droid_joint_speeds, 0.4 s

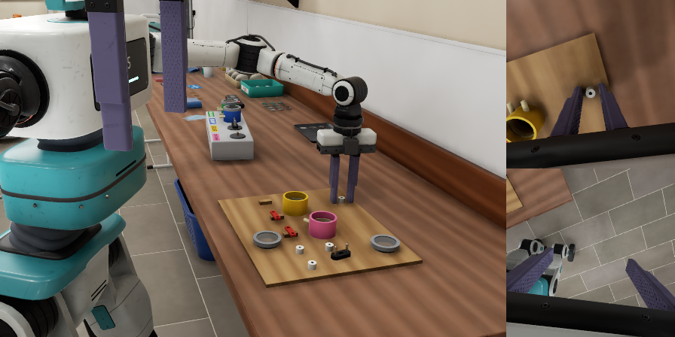R joints -9 127 37 96 -49 106 -152, 357 -362 391, 0 0 -100, 0 -100 0, 128. L joints 81 53 -91 82 86 -81 -40, 519 346 21, 0 0 -100, 93 36 0, 29. Torso joints 363. Base. Camera 574 -839 531, -21 91 -35, 97 23 1

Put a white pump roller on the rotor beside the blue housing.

[0.00, 0.00, 0.00, 0.00, 0.00, 0.00, 0.00, 0.00, 0.00, 0.00, 0.00, 0.00, 0.00, -0.01, 0.00, 1.00, 0.000, 0.000, 0.000, 0.000]
